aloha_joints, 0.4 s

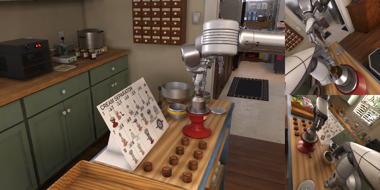R joints 48 70 -50 140 57 -66 42, 523 -190 267, 0 0 -100, 77 64 0, 83, tips 10 1 134, 26 100 135, 7 101 136, -11 43 71. L joints 85 61 -88 121 106 -38 -26, 537 64 243, 1 -1 -100, 7 100 -1, 20, tips 16 -33 134, 26 -69 135, 7 -69 135, -11 -47 61. Torso joints 815. Base. Camera 267 1254 679, 41 -84 -35, -90 -43 -2
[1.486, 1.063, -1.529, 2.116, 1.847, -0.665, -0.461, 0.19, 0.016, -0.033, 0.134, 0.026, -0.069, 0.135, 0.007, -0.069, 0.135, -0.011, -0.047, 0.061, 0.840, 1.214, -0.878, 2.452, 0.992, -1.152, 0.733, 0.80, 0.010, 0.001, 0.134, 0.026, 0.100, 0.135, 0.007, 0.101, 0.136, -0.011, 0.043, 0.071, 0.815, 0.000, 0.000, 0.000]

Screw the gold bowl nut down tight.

[1.389, 0.844, -1.263, 1.785, 2.200, -1.328, -1.349, 0.05, 0.017, -0.047, 0.130, 0.025, -0.060, 0.132, 0.007, -0.063, 0.132, -0.011, -0.046, 0.060, 0.845, 1.216, -0.875, 2.456, 0.997, -1.154, 0.736, 0.81, 0.010, 0.000, 0.134, 0.026, 0.100, 0.135, 0.007, 0.101, 0.136, -0.011, 0.043, 0.071, 0.814, 0.000, 0.000, 0.000]
